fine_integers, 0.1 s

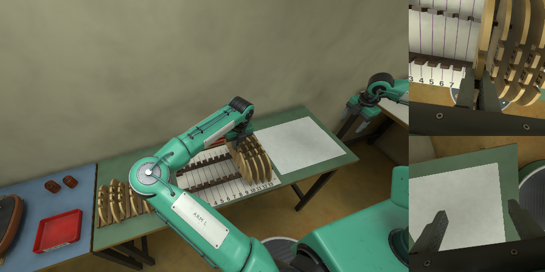R 493 -412 980, 0 0 -100, -100 1 0, 82. L 548 141 992, 0 1 -100, -1 -100 -1, 8. Base. Camera 106 392 1646, 63 -17 -76, -31 -95 -5
49296,-41231,97986,22088,-22308,-52,8199,54844,14083,99235,-31356,190,57,771,0,0,0

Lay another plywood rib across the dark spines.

49294,-41200,98010,22082,-22303,-40,8199,54853,13292,97859,-31407,190,54,637,7,10,-2
